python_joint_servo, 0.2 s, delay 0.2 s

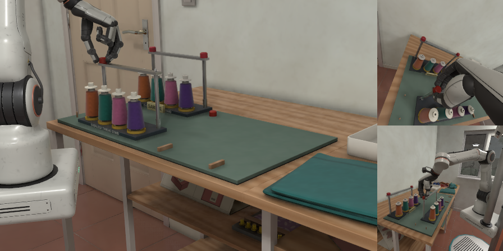R joints -81 11 94 -61 79 64, 267 551 223, 0 1 -100, 99 14 0, 18, tips 21 46 176, 34 86 178, 9 86 178, -14 61 79, -31 59 72. Torso joints 424. Base. Camera 281 -1173 466, 15 95 -28, 99 -17 -3
arm.servo_j([-1.415, 0.191, 1.645, -1.061, 1.382, 1.112])
arm.gripper.move(0.018)
arm.move_thumb(0.021, 0.046, 0.176)
arm.move_index(0.034, 0.086, 0.178)
arm.move_middle(0.009, 0.086, 0.178)
arm.move_ring(-0.014, 0.061, 0.079)
arm.move_little(-0.031, 0.059, 0.072)
torso.move(0.424)
base.move(0.000, 0.000, 0.000)

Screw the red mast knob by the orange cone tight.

arm.servo_j([-1.433, 0.479, 1.248, -1.294, 2.087, 1.297])
arm.gripper.move(0.004)
arm.move_thumb(0.023, 0.054, 0.174)
arm.move_index(0.033, 0.082, 0.177)
arm.move_middle(0.009, 0.082, 0.176)
arm.move_ring(-0.014, 0.062, 0.079)
arm.move_little(-0.030, 0.059, 0.073)
